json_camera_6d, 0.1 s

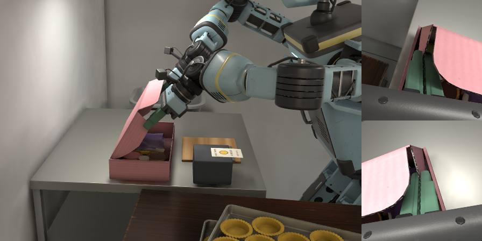R -83 -90 1417, -72 63 29, 13 -29 95, 1. L -91 11 1141, -72 66 23, -7 -40 92, 1. Base. Camera 580, 3 -94 -35
{"right": {"position": [-0.083, -0.090, 1.417], "rotation": [-0.680, -0.722, -0.125, 0.132, -0.288, 0.948], "gripper": 0.001}, "left": {"position": [-0.091, 0.011, 1.141], "rotation": [-0.694, -0.640, -0.330, -0.069, -0.397, 0.915], "gripper": 0.001}, "base": [0.000, 0.000, 0.000]}

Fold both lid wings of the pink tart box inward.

{"right": {"position": [-0.081, -0.087, 1.417], "rotation": [-0.661, -0.737, -0.139, 0.122, -0.288, 0.950], "gripper": 0.003}, "left": {"position": [-0.088, 0.014, 1.143], "rotation": [-0.675, -0.657, -0.338, -0.067, -0.401, 0.914], "gripper": 0.003}, "base": [0.000, 0.000, 0.000]}
